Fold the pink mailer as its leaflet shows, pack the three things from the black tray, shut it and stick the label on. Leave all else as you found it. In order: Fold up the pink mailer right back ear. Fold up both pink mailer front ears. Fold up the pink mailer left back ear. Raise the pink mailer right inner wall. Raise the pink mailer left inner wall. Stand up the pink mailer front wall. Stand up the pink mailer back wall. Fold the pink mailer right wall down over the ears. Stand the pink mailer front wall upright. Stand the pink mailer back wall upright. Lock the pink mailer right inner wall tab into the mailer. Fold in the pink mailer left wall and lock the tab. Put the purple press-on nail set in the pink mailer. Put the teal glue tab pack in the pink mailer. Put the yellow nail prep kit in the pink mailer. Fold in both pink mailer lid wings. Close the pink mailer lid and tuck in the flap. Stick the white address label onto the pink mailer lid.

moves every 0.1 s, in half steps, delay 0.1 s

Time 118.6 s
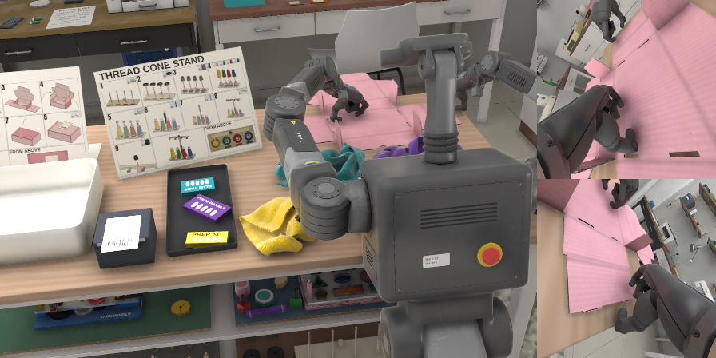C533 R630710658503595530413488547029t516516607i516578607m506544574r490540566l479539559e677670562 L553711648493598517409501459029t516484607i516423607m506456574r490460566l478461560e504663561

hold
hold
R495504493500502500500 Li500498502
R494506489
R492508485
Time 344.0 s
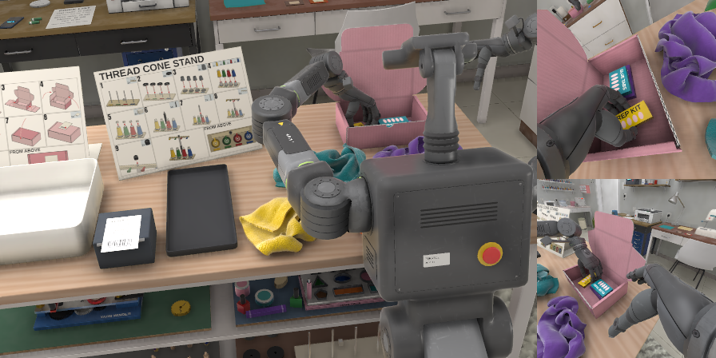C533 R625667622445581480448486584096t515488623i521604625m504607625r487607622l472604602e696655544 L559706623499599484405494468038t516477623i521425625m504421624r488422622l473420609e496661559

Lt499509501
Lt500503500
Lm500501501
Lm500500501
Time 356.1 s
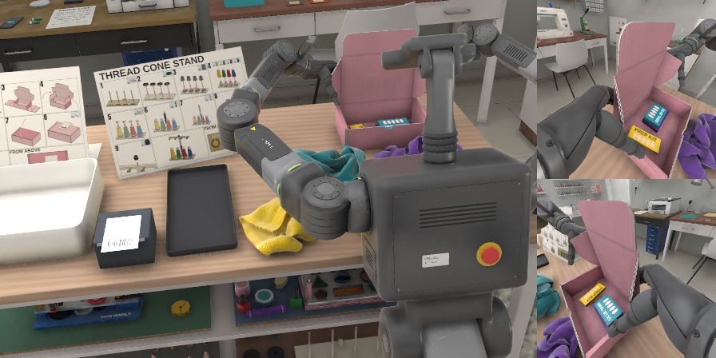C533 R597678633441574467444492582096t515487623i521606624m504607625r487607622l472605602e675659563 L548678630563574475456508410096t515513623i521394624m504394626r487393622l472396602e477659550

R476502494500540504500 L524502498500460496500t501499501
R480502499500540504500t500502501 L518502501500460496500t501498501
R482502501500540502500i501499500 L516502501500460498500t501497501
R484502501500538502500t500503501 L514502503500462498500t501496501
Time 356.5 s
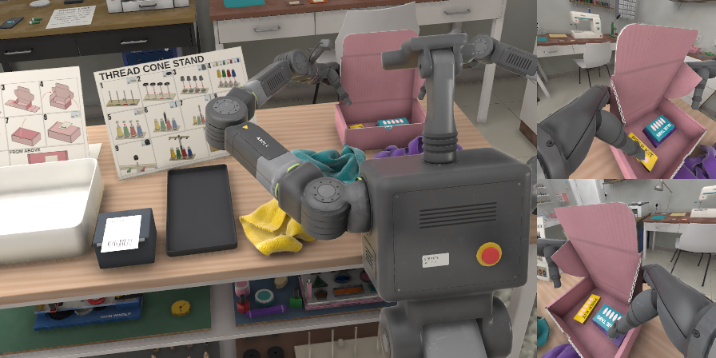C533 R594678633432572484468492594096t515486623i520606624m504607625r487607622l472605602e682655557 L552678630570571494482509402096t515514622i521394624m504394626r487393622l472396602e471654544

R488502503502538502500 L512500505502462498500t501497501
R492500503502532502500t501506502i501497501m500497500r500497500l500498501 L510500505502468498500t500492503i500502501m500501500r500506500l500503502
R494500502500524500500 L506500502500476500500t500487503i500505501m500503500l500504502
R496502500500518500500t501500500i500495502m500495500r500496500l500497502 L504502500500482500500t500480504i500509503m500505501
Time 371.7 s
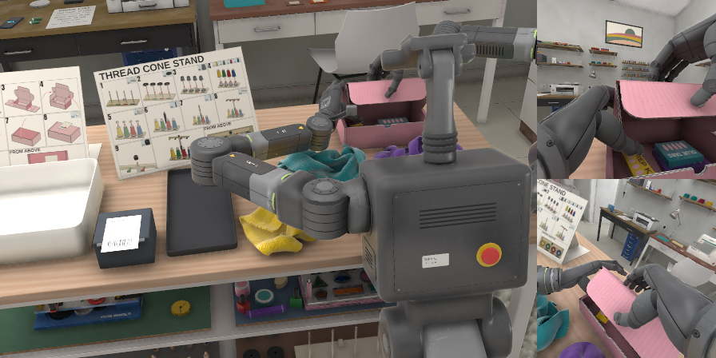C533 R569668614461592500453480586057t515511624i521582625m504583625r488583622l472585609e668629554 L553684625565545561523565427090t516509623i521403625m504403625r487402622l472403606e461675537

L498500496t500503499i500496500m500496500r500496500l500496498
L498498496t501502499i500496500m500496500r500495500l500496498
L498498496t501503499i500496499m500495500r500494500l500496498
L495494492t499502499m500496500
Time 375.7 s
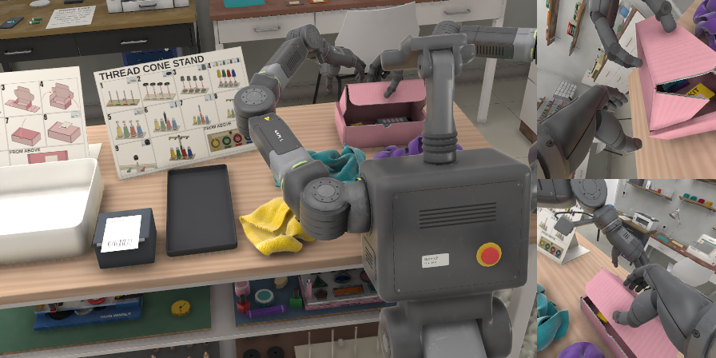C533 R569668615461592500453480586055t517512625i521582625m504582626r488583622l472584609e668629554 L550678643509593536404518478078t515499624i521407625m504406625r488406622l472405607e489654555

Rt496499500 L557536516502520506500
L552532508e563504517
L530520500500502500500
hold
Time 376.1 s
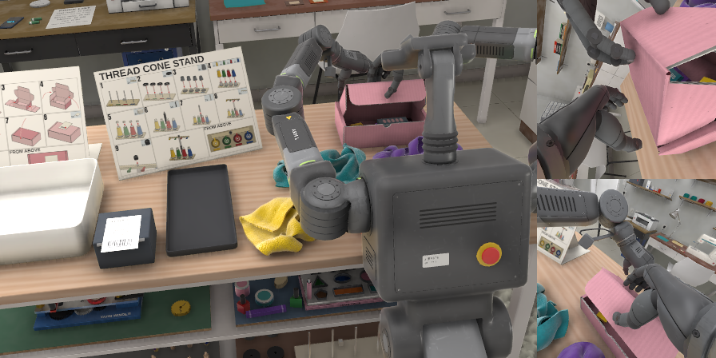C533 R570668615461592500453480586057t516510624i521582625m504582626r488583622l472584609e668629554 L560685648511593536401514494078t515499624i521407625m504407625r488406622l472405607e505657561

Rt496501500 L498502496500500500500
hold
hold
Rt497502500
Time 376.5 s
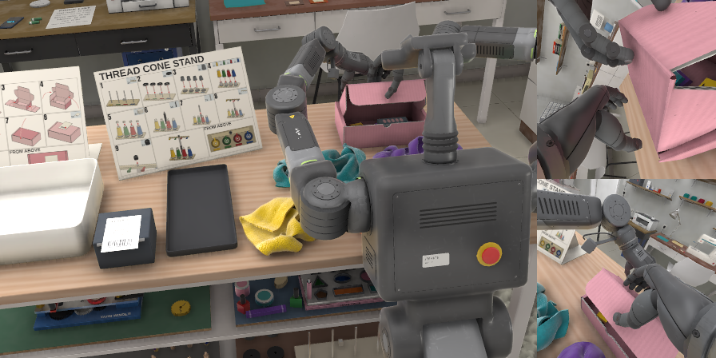C533 R569668614461592500453480586057t515510624i521582625m504582626r488583622l472584609e668628554 L561685648511593536401514494078t515499624i521407625m504407625r488406622l472405607e506657561

hold
hold
Rt497503500 L498498496
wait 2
L500502496
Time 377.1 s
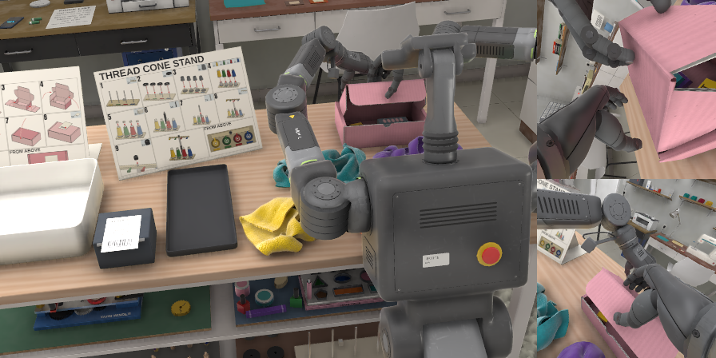C533 R570668614461592500453480586056t514511625i521582625m504582626r488583622l472584609e668628554 L561685648511593536401514494078t515499624i521407625m504407625r488406622l472405607e506657561

Rt498502499
hold
Rt499502499 L500516498498500500500
Rt499502500 L502532498498500498500
L502546500496500498500
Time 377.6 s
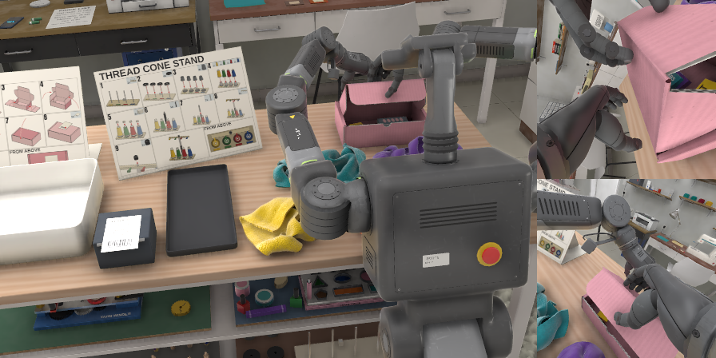C533 R570668614461592500453480586056t514511624i521582625m504582626r488583622l472584609e668628554 L561687648511593535401514494078t515499624i521407625m504407625r488406622l472405607e506657561

L502548500496498498500
R498508502t499502500 L502538496496498498500
R500514506t500503500i500498500m500498500r500499500l500499500 L503524488498500498500
R501524510504502500500t501505500r500498500l500498500 L499510490
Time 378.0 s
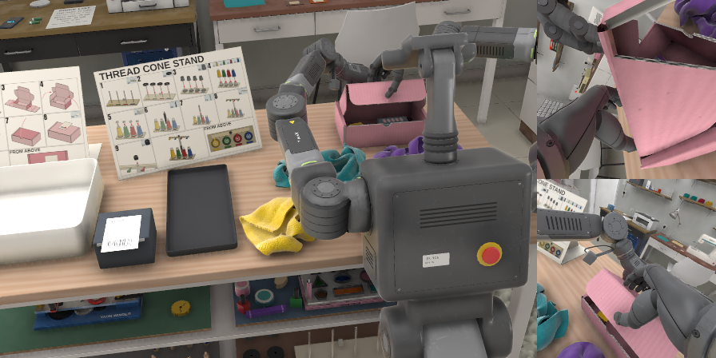C533 R570669615461592500453480586056t514511624i521582625m504582626r488583622l472584609e668628554 L562695648512594533402516493078t514500624i521407625m504407625r488406622l472405607e506662562

R501534514508504501500t501509500i500496500r500493500l500494500 L499508492
R501536512516504501500m500499499
R502534506524502502500 Lt504501500
R501534492528500502500i500497500m500499500 Lt505501501
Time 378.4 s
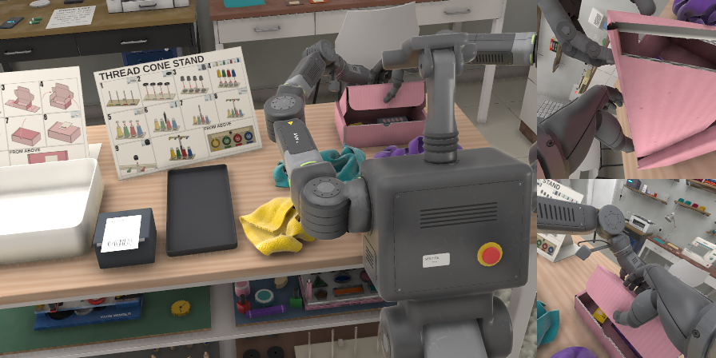C533 R570674618461592508454473585052t516513624i521580625m504580625r488577622l472579609e668629554 L562695647513594533401516493078t512499624i520407625m504407625r488406622l472405607e504663561

R499538482528500502500e520528505 Lt506501501
R499530484520500501500t498504500e519536511 Li501500501
Re509524509 L500506496t507500500
Lt505499500i501502500
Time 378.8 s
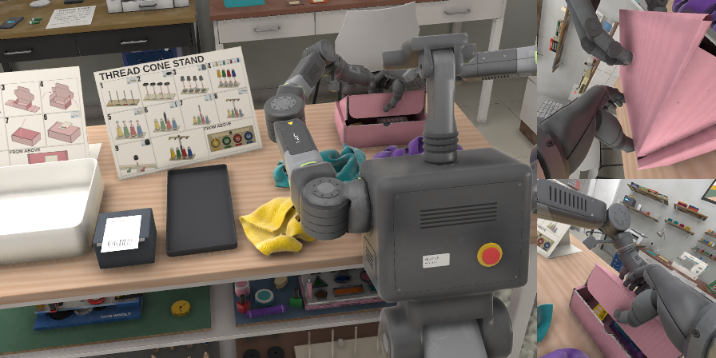C533 R571679616459589522455460580049t516515625i521579625m504579625r488576622l472578609e672633554 L562695647512594533401516493079t512501625i521406626m504407625r488406622l472405607e505663562

Lt503493501i500505500m500502500
R498504500t499505499 Lt503487501i500508500m500504500
R498508498504500498500 Lt503489501i500505501m500503500
R498518494510500499500 Lt503494501i501502501m500501500
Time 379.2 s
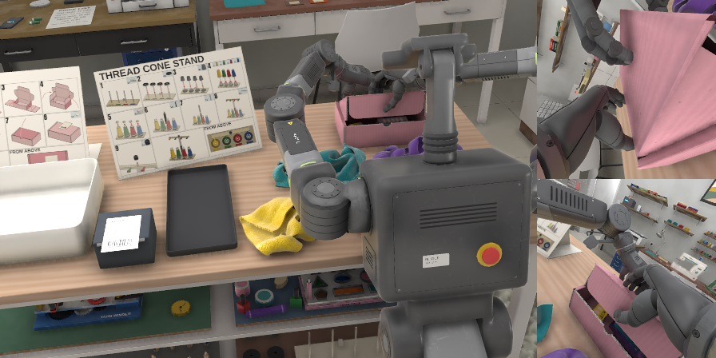C533 R570679616460589522455460580049t516515624i521579625m504579625r488576622l472578609e672633555 L562695647513594533401516493070t512495625i520410626m504409625r488406622l472405607e504663562

R499528488516500501500 Lt503500500i501499500m500499500
R499534488520500501500 Lt503502500
R499528490514502497500t499503500i500499500 Lt503503500i501499500m500498500
R496514494497506488500t500501500 Lt503503500
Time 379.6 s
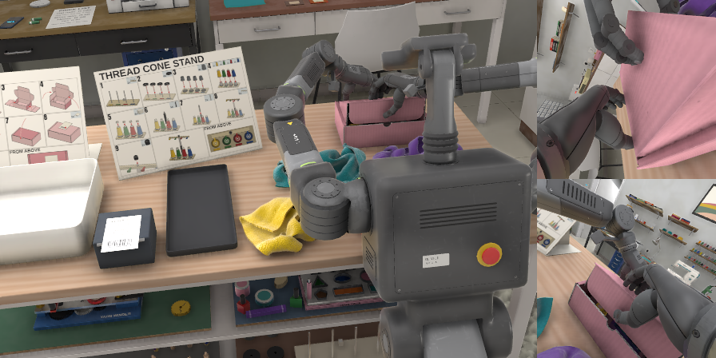C533 R571683614459586532455451575050t516514624i521579625m504579625r488576622l472578609e675640556 L562695647513594533402516493069t512494625i520410626m504409625r488406622l472405607e504663562

R494504496481508481500t500499500i500501500m500501500r500501500l500501500e459432491 Li501498500
R494498496474510478500t499500500i500502500m500501500r500502500l500502500 Lt504502500
R496498496472510476500t499500500i500503500m500502500r500503500l500503500 Lt504503500
R496498496472510476500t499499500i500503500m500502500r500504500l500504500
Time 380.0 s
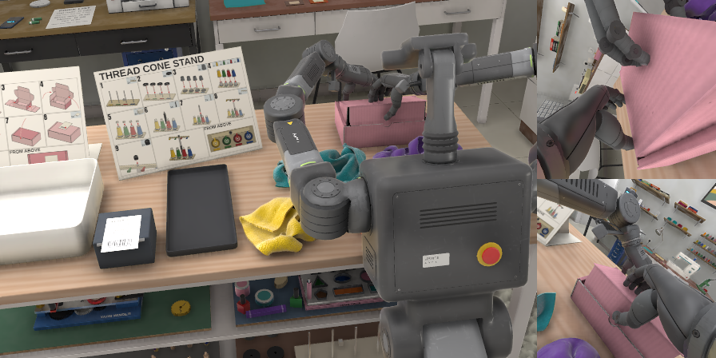C533 R570683613471593524454465582054t517512624i522581625m504582625r488578622l472580609e670632556 L562695647513594533402516493072t512495625i520409626m504408625r488406622l472405607e504663561

R496500496470508476500i500503500m500502500 Lt503503500
R496500498469504480500
R496504498469500482500e463494511
R496510496471498486500 Lm500499500
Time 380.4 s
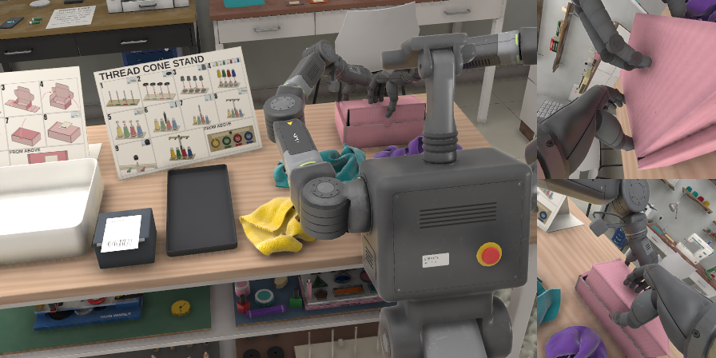C533 R570682613485599506454488588058t516511624i522584625m504585625r488581622l472583609e660624555 L562695647513594533402516493073t512497625i521409626m504408625r488406622l472405607e504663562

R496520494477500488500
R498528494484500493500i500499501m500498501
R498532494490500495500i500499500
R500532494
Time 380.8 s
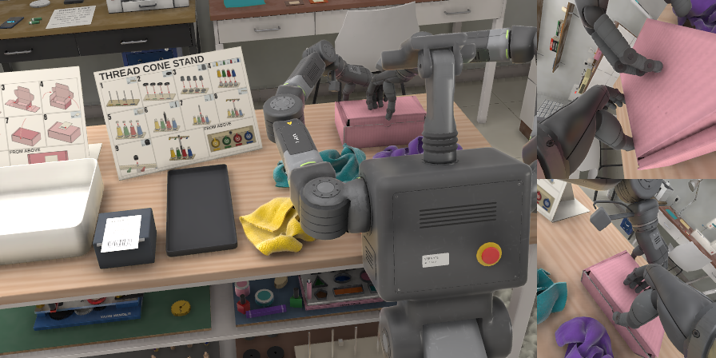C533 R570686612492599492454503589059t516511624i522584626m504585625r488581622l472583609e656625557 L562695647513594533402516493074t512497625i521409626m504407625r488406622l472405607e504663562

R500526496498500498500m500498500 Li500499500
hold
Rm499497500
hold
hold
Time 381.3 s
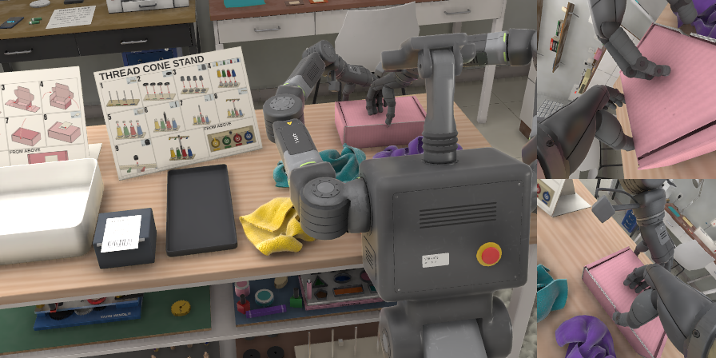C533 R570689612493599492454504589058t516511624i522583625m504584625r488581622l472583609e655627559 L562695647513594533402516493075t513497625i521408626m504407625r488406622l472405607e504663561

R500490496e494494498 L496484500502500500500
R500472496e494488494 L492464501506498500500
R500452496m500499500r500501500l500501500 L488444501510498501500
R504444496m501501500r500503500l500502500 L478440496512498501500t501502500i500499500
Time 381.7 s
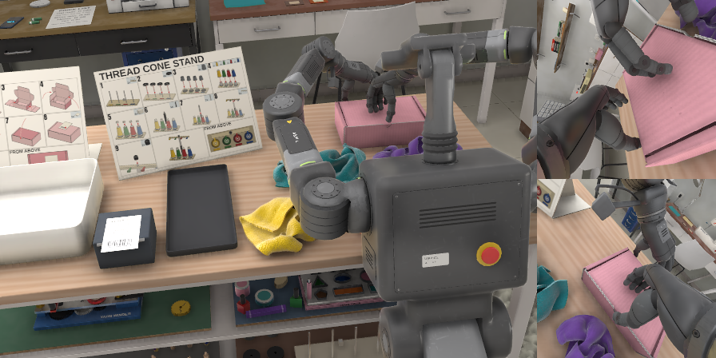C533 R570685612493599491454505588057t516511624i522583625m503582626r488581622l472583609e655626558 L561691648512593535402516493076t515498625i521408626m504407625r488406622l472405607e504662561

R522454498t499500500l500502500 L462448477510500501500e453470482
R540464501i499500500 L439458459508498501500t500501500
R554472502 L426466444506498500500
R554476500 L424470440
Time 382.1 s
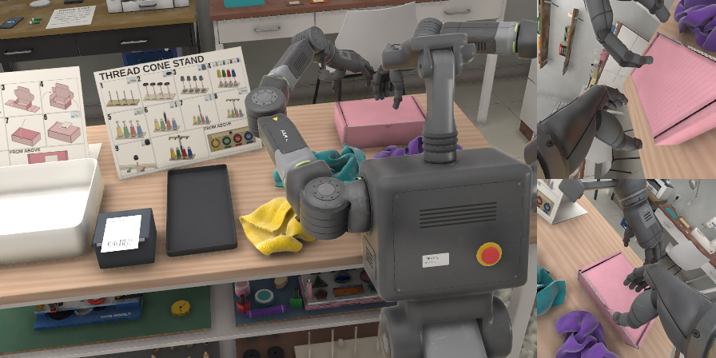C533 R576676612493599491454505589057t516511624i521583625m504583626r488584622l472585609e658624555 L552681643511590541401515493078t515500625i521407626m504407625r488406622l472405607e494656557

R550480500e533500484 L432476445504500500500
R540486501 L445482456
R524492500 L468490474
L489498489
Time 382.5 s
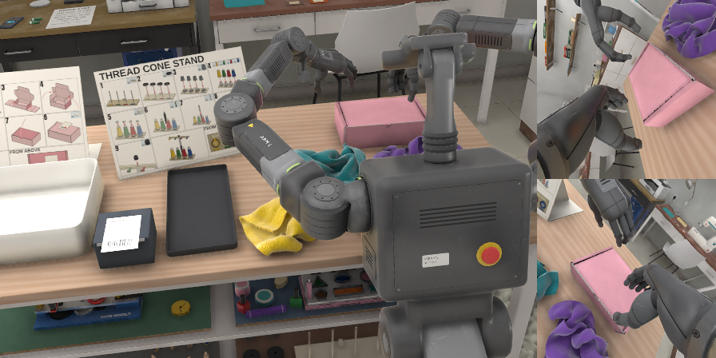C533 R585672612493599491454505589057t515511624i521583625m504583626r488584622l472585609e666624552 L540675634511589544401516493078t515500625i521407626m504407625r488406622l472405607e477655548

hold
L502502498500500500500
hold
hold
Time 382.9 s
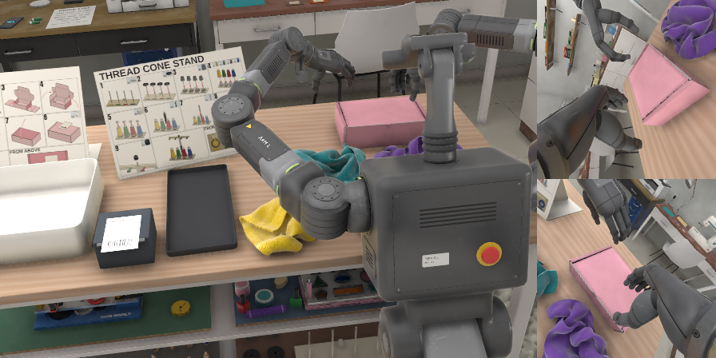C533 R585672612493599491454505589057t515511624i521583625m504583626r488584622l472585609e667624552 L539675634511589543401516493078t515500625i521407626m504407625r488406622l472405607e475655547

B498500504
B494499517
B487498535
B481497551
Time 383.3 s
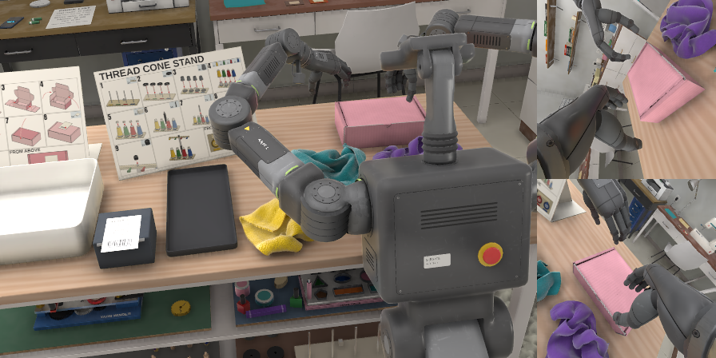C533 R581673611494599490451505587057t515511624i521583625m504583626r488584622l472585609e665624552 L534676631510590543402516490078t515500625i521407626m504407625r488406622l472405607e474655544

B477496561
B476496565
B477496563
B481496553
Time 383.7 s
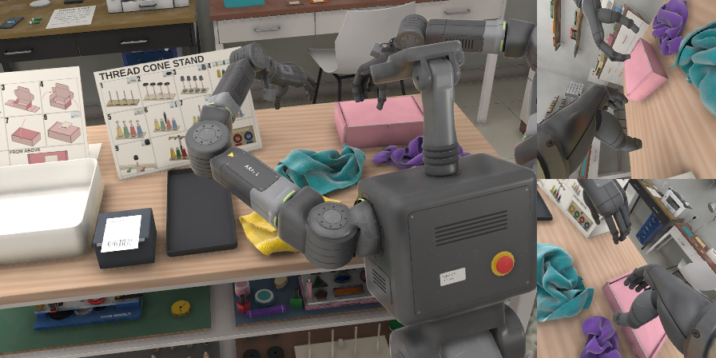C533 R557672599495599490436505577057t515511624i521583625m504583626r488584622l472585609e652624557 L508675610502589545405516472078t515500625i521407626m504407625r488406622l472405607e464655516

B486497538
B493499521
hold
hold
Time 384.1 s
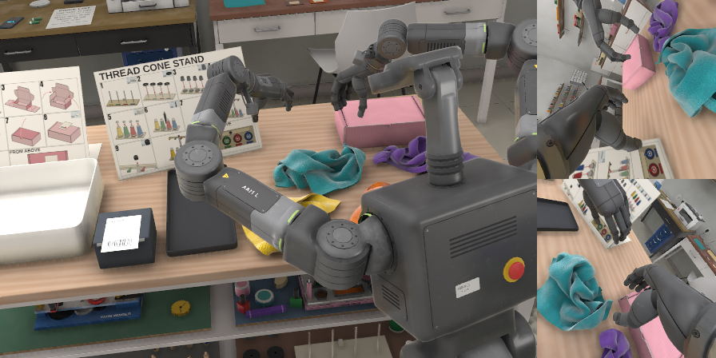C533 R546672591497599489429505570057t515511624i521583625m504583626r488584622l472585609e642625559 L496675597497589545408516463078t515500625i521407626m504407625r488406622l472405607e461655497

hold
hold
hold
hold
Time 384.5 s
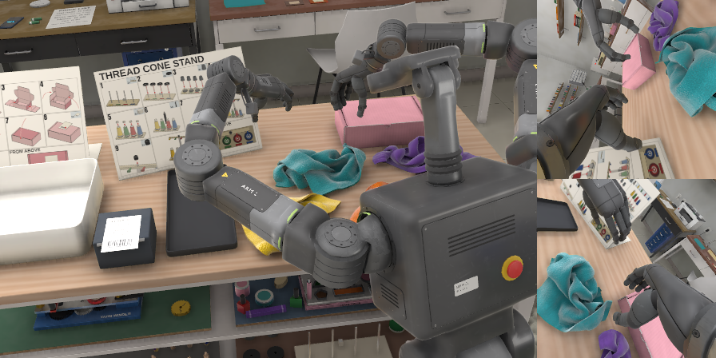C533 R546672592496599489429505570057t515511624i521583625m504583626r488584622l472585609e642624559 L496675598498589545408516463078t515500625i521407626m504407625r488406622l472405607e461655497

hold
R501502498 L501502498
E508502
E530505
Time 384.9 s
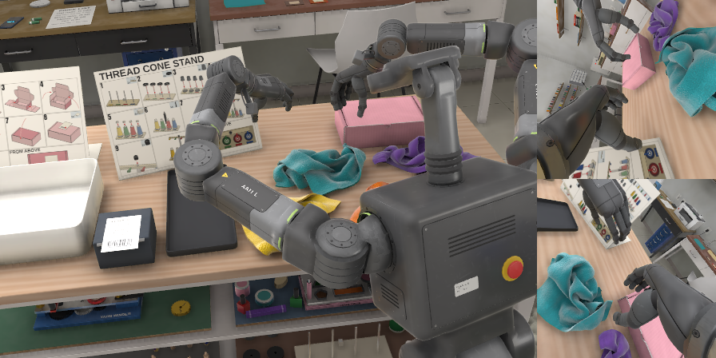C533 R546672592497599489429505570057t515511624i521583625m504583626r488584622l472585609e642624559 L496676598498589545408516463078t515500625i521407626m504407625r488406622l472405607e461655497

E561511
E595516
E624521
E642524
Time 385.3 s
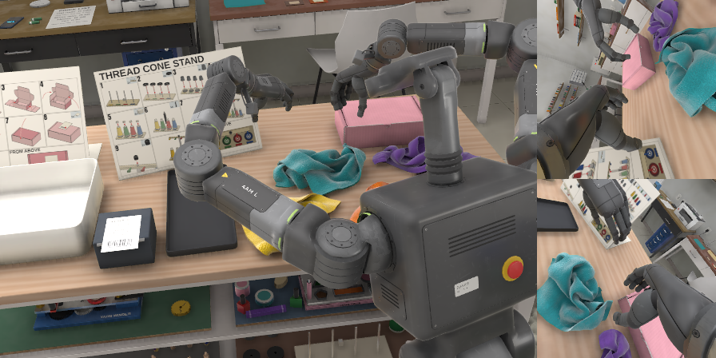C533 R546672591496599489429505570057t515511624i521583625m504583626r488584622l472585609e642624559 L496675598497589545408516463078t515500625i521407626m504407625r488406622l472405607e461655496

E649525
E644524
E627522
E601517
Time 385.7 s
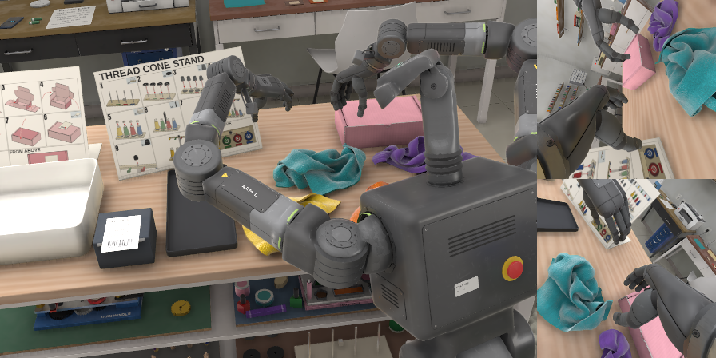C533 R546672591496599489429505570057t515511624i521583625m504583626r488584622l472585609e642624559 L496675598497589545408516463078t515500625i521407626m504407625r488406622l472405607e461655496

E565511
hold
hold
hold
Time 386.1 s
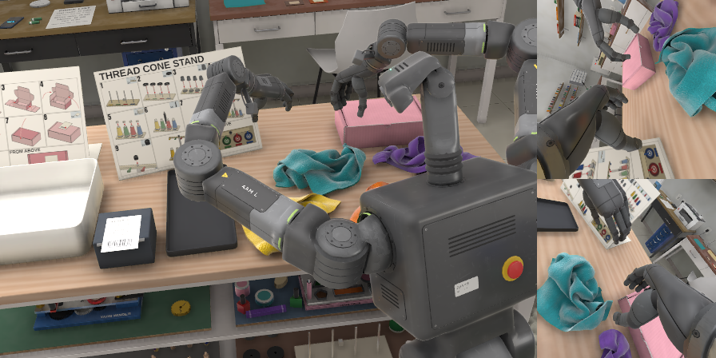C533 R546672591496599489429505570057t515511624i521583625m504583626r488584622l472585609e642624559 L496675598497589545408516463078t515500625i521407626m504407625r488406622l472405607e461655496

hold
hold
hold
L477496467500492494500i500499500m500501500r500501500l500501500
L452494433498484490500t500499500r500504500l500503501
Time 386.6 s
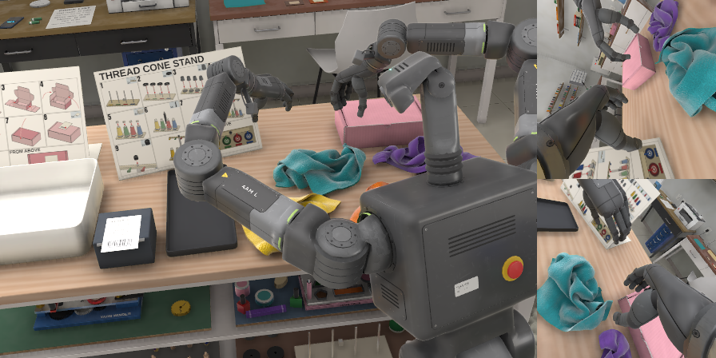C533 R546672591496599489429505570057t515511624i521583625m504583626r488584622l472585609e642624559 L496675598498589545408516463078t515500625i521407626m504407625r488406622l472405607e461655496

L431490410498480486500t500492501i500503500m500503500
L429490406498480484500t500497500m500505500r500504500l500503501e449508399
L429492406498478484500t500498500e457506399
L431492408496478484500t500500499i500503500m500505500r500504500l500503501e465508399
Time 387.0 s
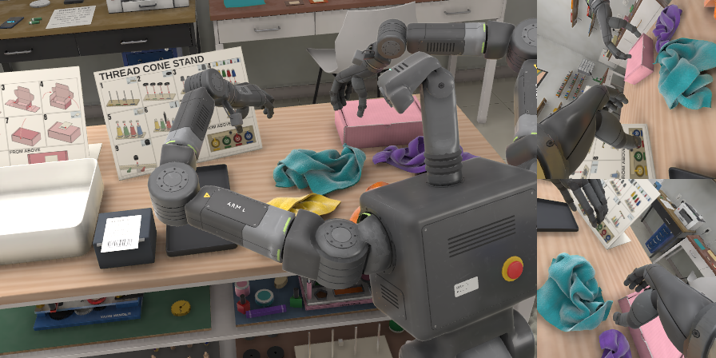C533 R546672591496599489429505570057t515511624i521583625m504583626r488584622l472585609e642624559 L483674581500590543416524451070t515495625i521409626m504411625r488410622l472409608e451657480

L433490408496478484500t500499500i500503500m500503500e473512403
L431492406496478484500t500497500i500503500m500504500r500504500l500504501e479516403
L431490408498478484500t500496500i500503500e487512402
L431490406498478484500t500497500i500503500m500504500r500504500l500504500e491516408
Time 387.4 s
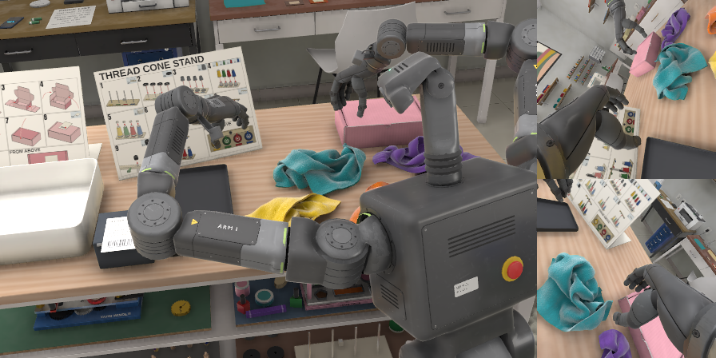C533 R546672591496599489429505570057t515511624i521583625m504583626r488584622l472585609e642625559 L469672563503591542428531438065t515494625i521412626m504415625r488414622l472412609e445660459

L431490406496478484500t500497500i500503500e497516412
L429496408496478484500t500497500i500503500m500503500r500504500l500503500e502520418
L431488410498478486500t500497500i500503500m500502500l500502500
L433490406498480486500t500497500i500504500m500503500r500503500l500503500
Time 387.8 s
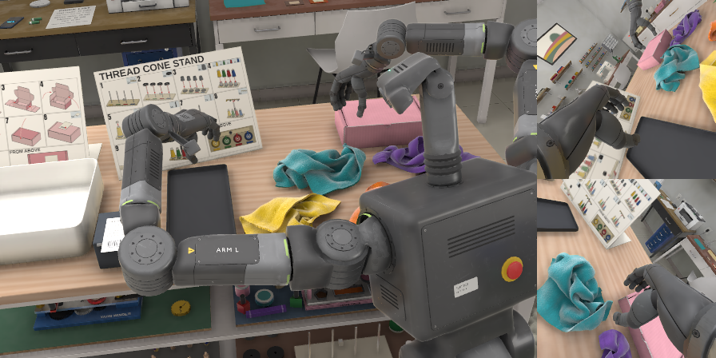C533 R546672591497599489429505570057t515511624i521583625m504583626r488584622l472585609e642625559 L454670545507591541442537428058t515490625i521416626m504419625r488419622l473416609e444663440

L435492406498480484500t500497500i500504500m500503500
L433494406498478484500t500496500i500504500m500504500r500503500l500503500
L437496404502476486500t500496500i500505500
L439498400504476488500t500496500i500505500m500504500r500505500l500504500
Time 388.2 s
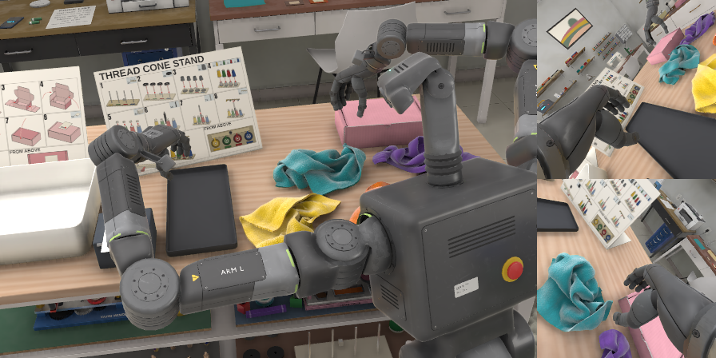C533 R546672591497599489429505570057t515511624i521583625m504583626r488584622l472585609e642625559 L441668526511590541457542420050t515486625i521421626m504423625r488421622l473420609e447667424

L445502396508476488500t500496500i500505500l500504500
L449504393512476488500t500496500
L457508393518474489500t500495499i500504499m500502499e550538415
L463512391522474491500t500489498i500507499m500504499r500502500l500502500
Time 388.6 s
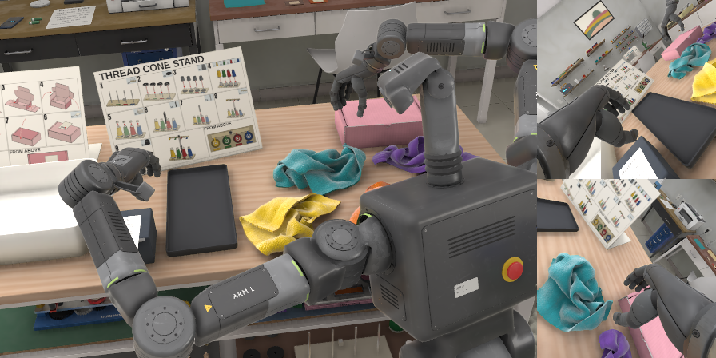C533 R546672591497599489429505570057t515511624i521583625m504583626r488584622l472585609e642625559 L430668506511586549475550417041t515482625i521426626m504426625r488426622l473424609e454672408

L471516393526474493500t500497500i500502500m500502500r500502500
L475520395526474495500t500495499i500503499
L479524401528474495500t500503501i501498501
L481532410530474497500i500498500
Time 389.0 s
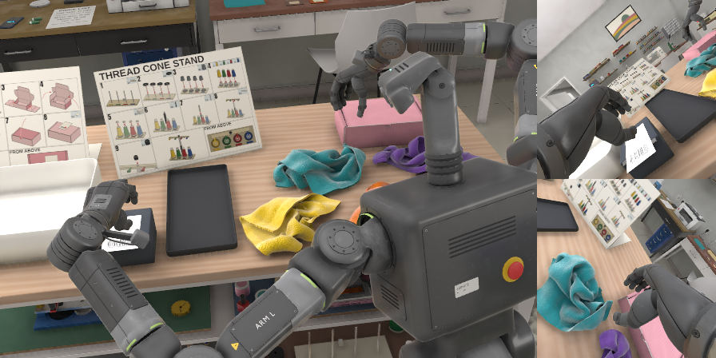C533 R546672591497599489429505570057t515511624i521583625m504583626r488584622l472585609e642625559 L423671485504576565493565424031t515475624i521431625m504428625r488428622l473425609e467682391

L482550430532478497500
L483568452532480499500
L483578478528484501500
L490572494524488501500
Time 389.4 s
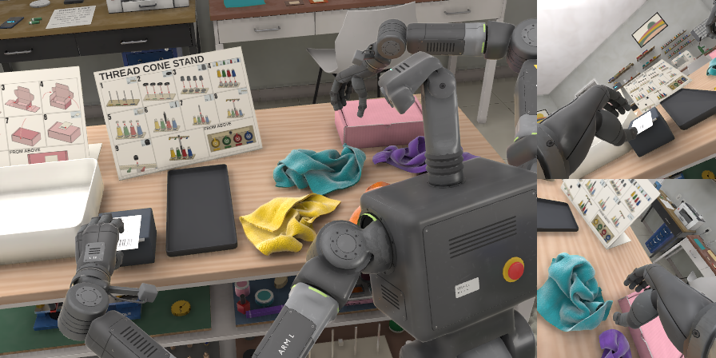C533 R546672591497599489429505570057t515511624i521583625m504583626r488584622l472585609e642625559 L419681473494560580504580440035t515478625i521428625m504428625r488428622l473425609e481696384

L496548502
L500520500506498500500
hold
hold
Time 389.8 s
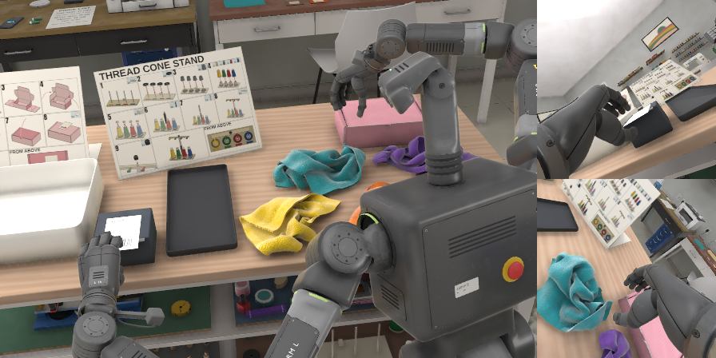C533 R546672591497599489429505570057t515511624i521583625m504583626r488584622l472585609e642625559 L418688473491553585506585448035t515478625i521428625m504428625r488428622l473425609e486706386

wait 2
L502500500
L502500502
hold
L504500502
hold
